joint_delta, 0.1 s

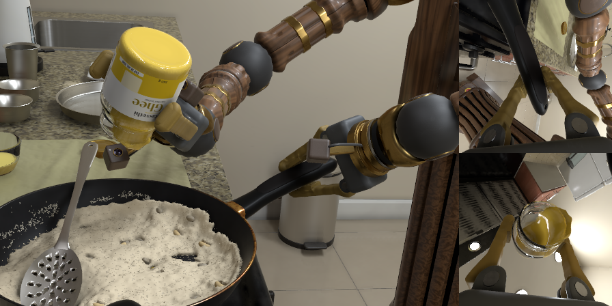R joints 49 32 129 71 62 -28 -39, 715 -205 241, 82 33 47, -12 90 -42, 73. L joints 96 6 58 81 -7 -22 5, 457 -159 88, -10 -82 -57, -4 -57 82, 18. Torso joints 481. Camera 1146 225 415, -76 -55 -36, -61 79 7

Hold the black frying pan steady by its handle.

R492517504519505503552490 L506496494500500500505482
